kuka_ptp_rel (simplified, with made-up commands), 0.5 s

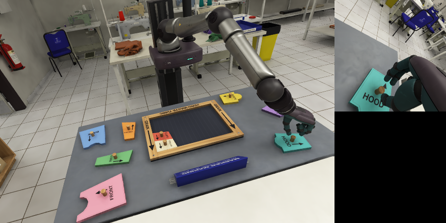R joints -27 79 -27 44 -101 -53 85, 705 316 903, 6 7 -100, 29 95 8, 24, tips 15 27 124, 24 66 126, 6 66 126, -10 40 66, -22 39 60. Torso joints 783. Base. Camera 1116 -212 1431, -80 11 -59, 22 97 -12

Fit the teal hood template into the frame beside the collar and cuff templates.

PTP_REL {A1 0.71, A2 2.63, A3 0.45, A4 -2.32, A5 0.40, A6 -0.08, A7 -0.36}
GRIP(17.1)
SET_thumb({thumb_x -0.1, thumb_y 5.4, thumb_z 0.7})
SET_index({index_x 0.0, index_y -5.9, index_z 0.0})
SET_middle({middle_x 0.0, middle_y -4.9, middle_z 0.0})
